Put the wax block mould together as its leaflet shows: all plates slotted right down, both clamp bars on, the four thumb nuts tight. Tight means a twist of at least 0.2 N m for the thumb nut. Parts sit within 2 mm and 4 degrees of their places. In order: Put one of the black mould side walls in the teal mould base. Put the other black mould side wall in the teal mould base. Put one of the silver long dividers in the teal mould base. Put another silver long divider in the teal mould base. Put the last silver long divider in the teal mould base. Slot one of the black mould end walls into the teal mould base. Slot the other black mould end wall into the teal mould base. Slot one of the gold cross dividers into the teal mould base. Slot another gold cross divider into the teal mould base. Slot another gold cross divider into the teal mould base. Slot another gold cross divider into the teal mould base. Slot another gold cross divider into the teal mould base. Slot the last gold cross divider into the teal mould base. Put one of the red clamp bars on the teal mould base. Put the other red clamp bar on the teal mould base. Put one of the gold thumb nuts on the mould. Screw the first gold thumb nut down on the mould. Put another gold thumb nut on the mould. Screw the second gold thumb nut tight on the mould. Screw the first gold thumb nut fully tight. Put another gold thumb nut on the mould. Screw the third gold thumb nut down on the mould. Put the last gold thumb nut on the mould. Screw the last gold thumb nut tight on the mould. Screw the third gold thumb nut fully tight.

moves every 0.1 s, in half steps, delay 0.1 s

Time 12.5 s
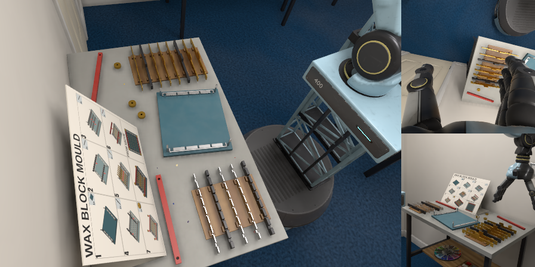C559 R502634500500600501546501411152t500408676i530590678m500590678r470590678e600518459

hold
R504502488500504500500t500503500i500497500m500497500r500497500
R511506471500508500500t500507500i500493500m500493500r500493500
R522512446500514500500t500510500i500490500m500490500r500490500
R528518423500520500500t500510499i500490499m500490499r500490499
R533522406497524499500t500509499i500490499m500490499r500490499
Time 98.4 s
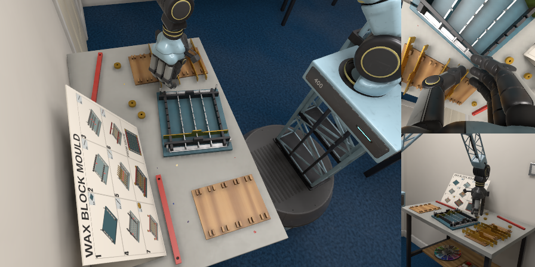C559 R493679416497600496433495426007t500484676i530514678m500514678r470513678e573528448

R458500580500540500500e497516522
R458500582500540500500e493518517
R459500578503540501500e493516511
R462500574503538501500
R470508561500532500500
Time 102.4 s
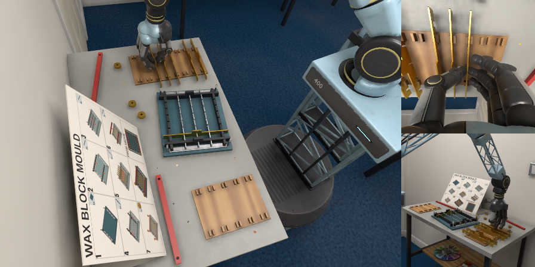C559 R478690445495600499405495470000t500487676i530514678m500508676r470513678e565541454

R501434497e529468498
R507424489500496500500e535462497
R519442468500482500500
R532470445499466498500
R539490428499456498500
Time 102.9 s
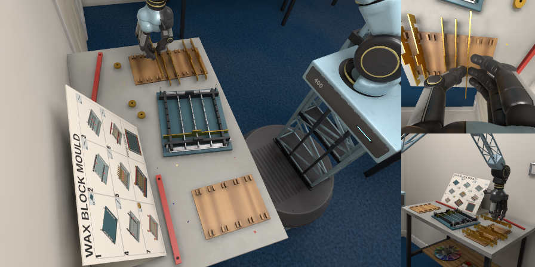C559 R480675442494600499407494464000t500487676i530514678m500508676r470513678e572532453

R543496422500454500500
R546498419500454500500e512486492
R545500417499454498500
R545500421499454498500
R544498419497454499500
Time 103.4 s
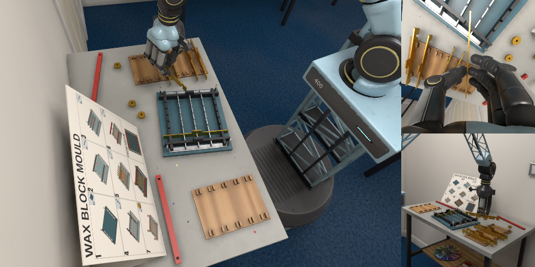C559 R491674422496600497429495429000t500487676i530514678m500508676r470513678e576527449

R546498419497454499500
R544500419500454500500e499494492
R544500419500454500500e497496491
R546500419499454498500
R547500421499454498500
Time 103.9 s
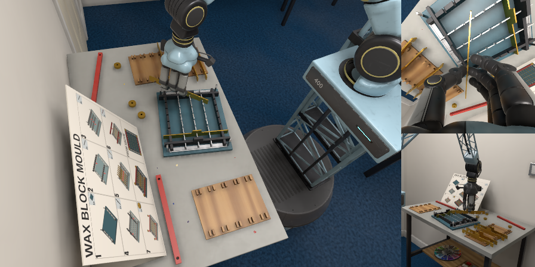C559 R503674400497600496466495406000t500487676i530514678m500508676r470513678e576524445

R544498419497454499500
R543498422497456499500e489504487
R540502427500458500500e485506486
R531512443500468500500e479510488
R521522463497478499500e476514491
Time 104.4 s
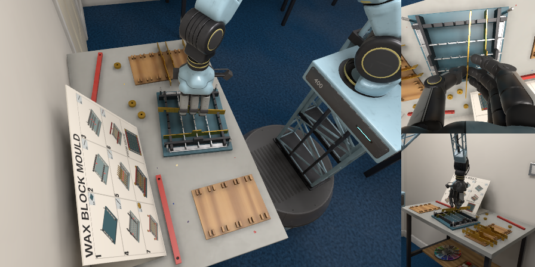C559 R514674378499600495507495400000t500487676i530514678m500508676r470513678e573524440

R511526482497490499500e477516495
R504526494e482514496
R502518499500500500500e489510498
R500510500e493508498
R500506500e496504499
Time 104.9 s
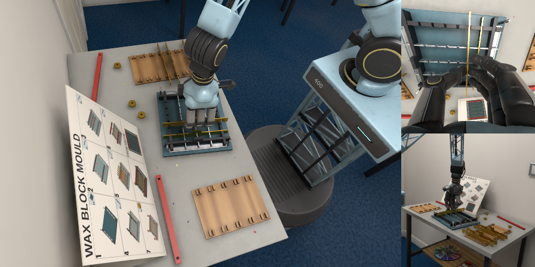C559 R517680373501600495517495402000t500487676i530514678m500508676r470513678e568527438

Re497502499
hold
hold
R500502500
R500506500500502500500
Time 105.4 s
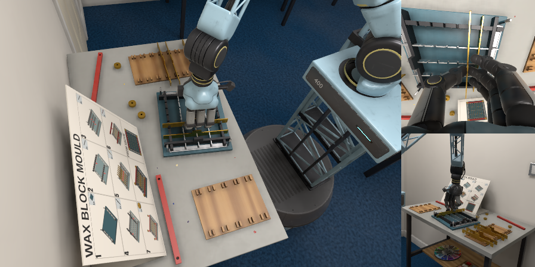C559 R517681373501600495517495402000t500487676i530514678m500508676r470513678e567528438

R500510500
R500512500
R499514498
R501514497
R501512497
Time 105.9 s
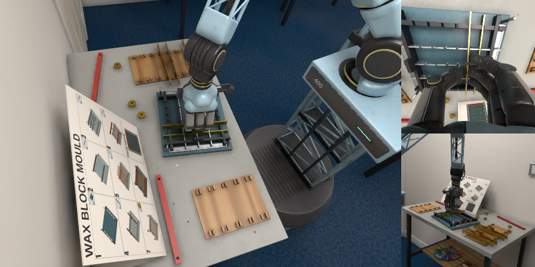C559 R517685373501600495516495401000t500487676i530514678m500508676r470513678e565529437

R500510500
R500506500
hold
Rt500501500m500497498
Rm500495497
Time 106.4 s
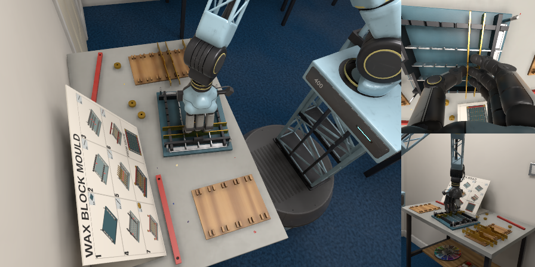C559 R517687373500600495516495401000t500487676i530514678m500508676r470513678e564530436

Rt500502499m500493496
Rt500495499m500502498
Rt500492499m500506499
Rt500490499m500506500
Rt500490500m500506501
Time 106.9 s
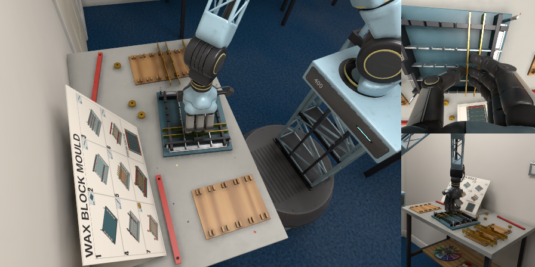C559 R517687373501600495516495401007t500482675i530514678m500511675r470513678e564530436

Rt500498501m500505503
Rt500504501m500502503
Rt500506501m500499502
Rt500506500m500499502
Rt500509499m500500502
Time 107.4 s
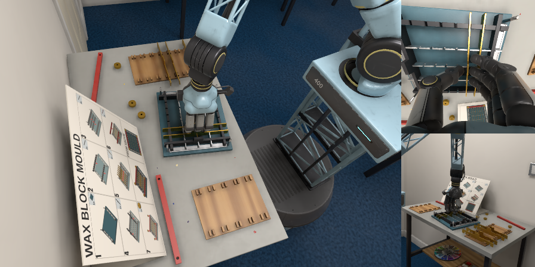C559 R517686373500600495516495401011t500478677i530514678m500512677r470513678e564530437

Rt500512498m500500501
Rt500511498m500501499
R500502500t500501500m500504499
Rt500495500m500506499
Rt500490500m500506499
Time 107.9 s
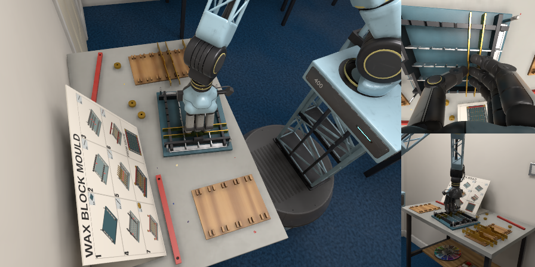C559 R517687373501600495516495401001t500487676i530514678m500512676r470513678e564530437

R500496500t500494500m500504500
R499478503t500502500m500500501
R496464512500504500500t500506500
R488462532500516500500t500502500i500501500m500500501r500501500e532480521
R479470550500530500500m500501502e531484523
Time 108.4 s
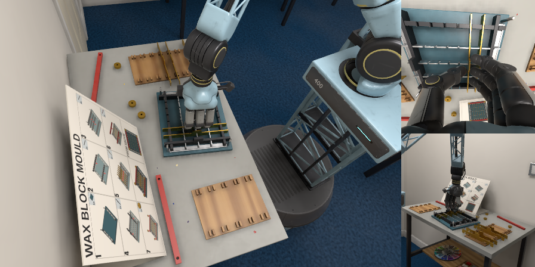C559 R517681375500600495514495401006t500485676i530514678m500514676r470513678e567528437

R470484567500540500500e527490524
R468496579500544500500m500500501
R465502584500544500500m500499500
R465500584500546500500m500499500
R465500584500546500500
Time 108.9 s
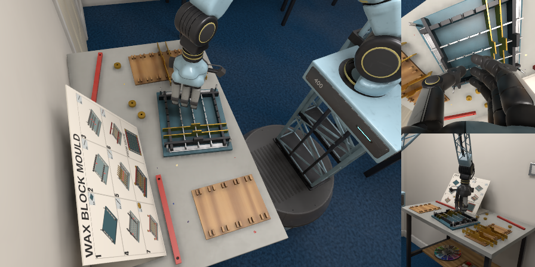C559 R508679394498600495476494403008t500484676i530515678m500515678r470514678e574525444

R466500586502546499500e512504521
R465500584502546499500
R465500584500546500500
R465500584501544502500
R465500584503544501500
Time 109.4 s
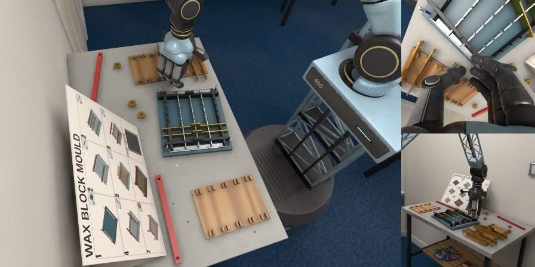C559 R499679417497600495437494422008t500484676i530515678m500514678r470514678e577526449

R465500584502546499500e499510515
R465500582500546500500e498512520
R465500584501544502500e497512516
R467502577503542501500
R475508562502536499500
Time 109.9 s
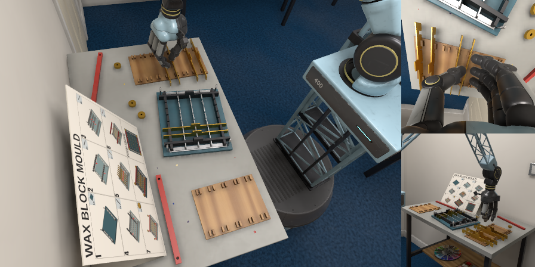C559 R490679440495600497411495454008t500484676i530515678m500514678r470514678e576529454

R481512543500526500500
R489516525501514502500
R495518510
R501516502
R500510500
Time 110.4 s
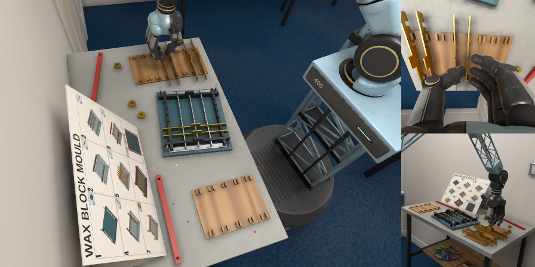C559 R487683448495600498405495470007t500484676i530515678m500514678r470514678e573533455

R500504500
R500502500
hold
hold
R502512499
R500524500
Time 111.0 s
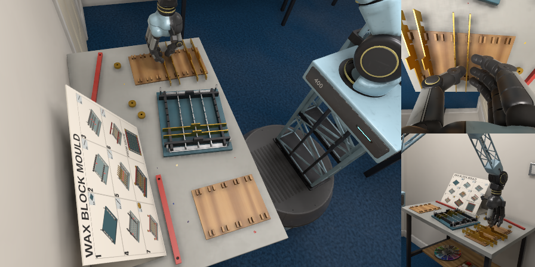C559 R487684448495600499405494470007t500484676i530515678m500514678r470514678e573534455

R500526500
R500520500
R501514497
R499510498
R499506498
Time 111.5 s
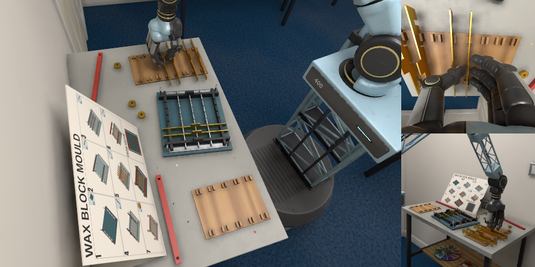C559 R487689448495600499405495470007t500484676i530515678m500514678r470514678e570536456

hold
hold
hold
Rt500504500m500492498
hold
Rt500503500
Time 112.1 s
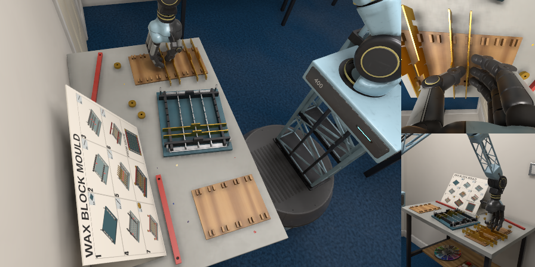C559 R487690448495600499405494470005t500484676i530515678m500513677r470514678e569537456

Rt500502500m500495498
Rt500504500m500492497
Rt500505499m500490495
Rt500506499m500488494
Rt500507498m500488494
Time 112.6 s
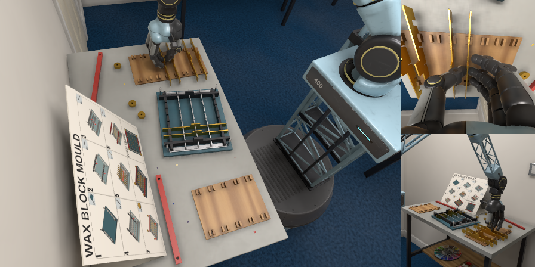C559 R487690448495600499405494470000t500486677i530515678m500508676r470514678e569537456

Rt500508497m500488494
hold
hold
R500482500
R500462500e519482500
R502438499502498499500e531470498
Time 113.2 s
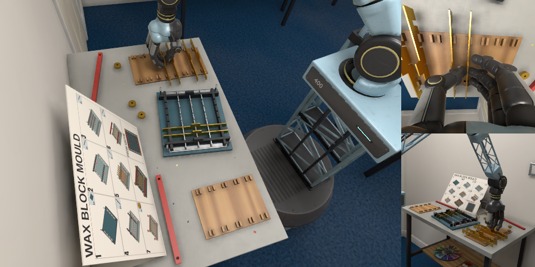C559 R487689448495600499405495470000t500487677i530515678m500508676r470514678e570536456

R504428492501496497500
R512440473499484498500
R523464450500470500500
R530486433500460500500
R533496423500454500500
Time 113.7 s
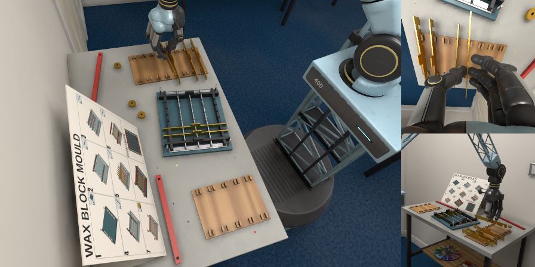C559 R489675443495600499409495458000t500487677i530515678m500508676r470514678e578528453

R534500421497452499500
R534498421497452499500e506496498
R535498423500452500500e503496497
R534498421500452500500
R534500421499452498500
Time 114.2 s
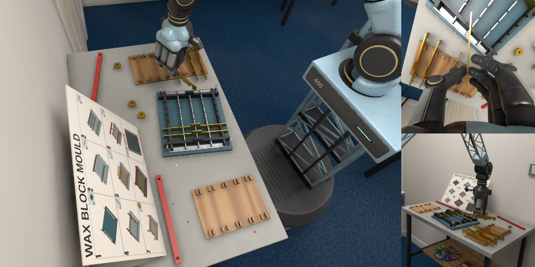C559 R498674421496600497436495423000t500487677i530515678m500508676r470514678e580524450

R534500421499452498500
R536500420498452501500
R536498420498454501500e493502492
R534498421499454498500
R532500421499454498500
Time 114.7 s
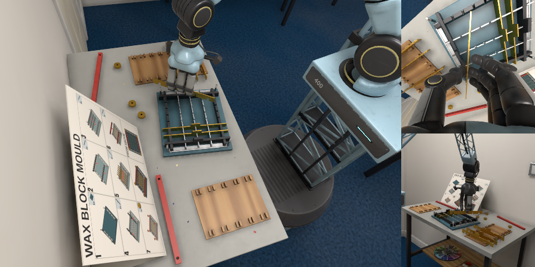C559 R507674400498600496475495403000t500487677i530515678m500508676r470514678e578523446

R532500426498454501500
R532504432498458501500
R521514450499470498500
R512526468499482498500e472522499
R506526485
